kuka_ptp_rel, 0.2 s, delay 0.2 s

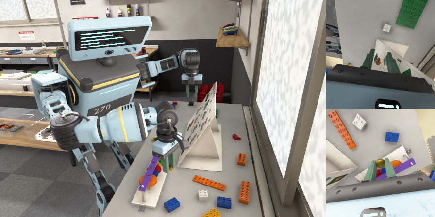R joints 119 20 -83 74 86 -95 -132, 603 -103 120, 0 1 -100, 11 -99 -1, 24. L joints 138 92 -90 134 -79 102 -17, 331 401 181, 0 0 -100, 87 50 0, 34. Torso joints 342. Base. Camera 1050 -571 638, -64 65 -41, 73 68 -5

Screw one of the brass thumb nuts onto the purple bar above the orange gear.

R: PTP_REL {A1 -0.96, A2 5.50, A3 0.61, A4 4.20, A5 -0.14, A6 -0.24, A7 -3.76}
R: GRIP(13.1)
L: PTP_REL {A1 -0.04, A2 0.07, A3 -0.04, A4 -0.06, A5 -0.06, A6 -0.05, A7 -0.14}
